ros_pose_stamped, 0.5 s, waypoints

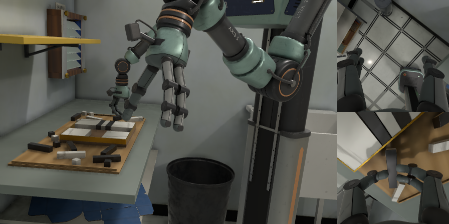R 208 -633 56, 0 0 -100, 36 -93 0, 14, tips 0 -17 130, 12 14 131, -12 14 131. L 545 243 290, 36 16 -92, 3 -99 -16, 126, tips 0 75 145, 12 -74 147, -12 -74 147. Base. Camera 783 674 410, -53 -82 -22, -85 53 6
right_pose: {position: {x: 0.2080, y: -0.6328, z: 0.0556}, orientation: {x: 0.983, y: 0.182, z: -0.001, w: 0.002}}
right_gripper: {position: 0.0142}
right_thumb: {thumb_x: 0.0000, thumb_y: -0.0170, thumb_z: 0.1295}
right_index: {index_x: 0.0115, index_y: 0.0142, index_z: 0.1311}
right_middle: {middle_x: -0.0115, middle_y: 0.0143, middle_z: 0.1306}
left_pose: {position: {x: 0.5454, y: 0.2429, z: 0.2896}, orientation: {x: -0.980, y: 0.000, z: -0.182, w: 0.081}}
left_gripper: {position: 0.1261}
left_thumb: {thumb_x: 0.0000, thumb_y: 0.0751, thumb_z: 0.1454}
left_index: {index_x: 0.0115, index_y: -0.0741, index_z: 0.1465}
left_middle: {middle_x: -0.0115, middle_y: -0.0741, middle_z: 0.1465}
base: {forward: 0.0000, left: 0.0000, turn_left: 0.000}

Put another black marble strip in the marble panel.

right_pose: {position: {x: 0.2350, y: -0.6012, z: 0.0684}, orientation: {x: 0.976, y: 0.217, z: 0.001, w: -0.002}}
right_gripper: {position: 0.0000}
right_thumb: {thumb_x: 0.0000, thumb_y: -0.0090, thumb_z: 0.1256}
right_index: {index_x: 0.0115, index_y: 0.0072, index_z: 0.1271}
right_middle: {middle_x: -0.0115, middle_y: 0.0088, middle_z: 0.1285}
left_pose: {position: {x: 0.5454, y: 0.2430, z: 0.2894}, orientation: {x: -0.980, y: 0.000, z: -0.182, w: 0.081}}
base: {forward: 0.0000, left: 0.0001, turn_left: 0.000}
